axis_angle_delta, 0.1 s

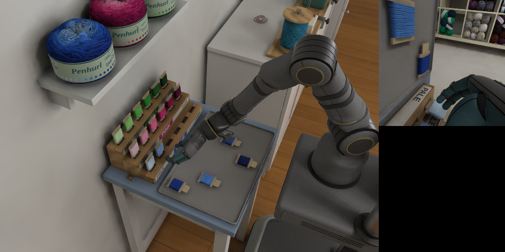R 505 135 70, 79 4 -62, -4 100 1, 43, tips 12 12 105, 18 67 105, 3 67 106. Base. Camera 184 726 922, 28 -61 -74, -91 -42 0

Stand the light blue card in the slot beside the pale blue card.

position: -2.2 0.0 0.3; rotation: -0.04 1.00 0.08 12.6; gripper: 4.3; thumb: 0.0 0.0 0.0; index: 0.0 0.0 0.0; middle: 0.0 0.0 0.0
base: 0.0 0.0 0.0
